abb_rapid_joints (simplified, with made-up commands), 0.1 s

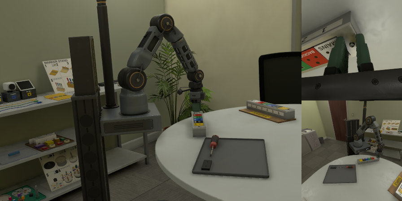R joints -23 30 122 0 28 50, 410 149 63, 1 1 -100, 46 89 1, 16. Torso joints 463. Base. Camera 11 -1572 483, 8 98 -20, 99 -10 -7
MoveAbsJ [-23.1,29.9,121.8,0.2,27.8,50.3], v10, fine, tool0;
g_MoveTo 16.4;
Set_torso [463.3];
Set_base [0.0,0.0,0.0];

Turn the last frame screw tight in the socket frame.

MoveAbsJ [-23.3,29.9,121.8,-0.6,27.7,20.8], v40, fine, tool0;
